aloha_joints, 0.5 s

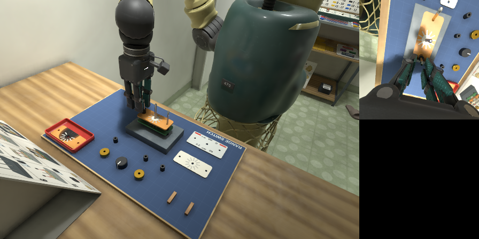R joints 154 16 33 116 -34 -54 126, 614 -61 910, 0 0 -100, 98 20 0, 22. Torso joints 409. Camera 927 346 1291, -59 -47 -65, -68 73 10
[2.682, 0.283, 0.584, 2.018, -0.590, -0.949, 2.192, 0.20, 0.409]

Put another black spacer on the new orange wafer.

[2.685, 0.256, 0.644, 1.894, -0.533, -1.066, 2.170, 0.34, 0.409]
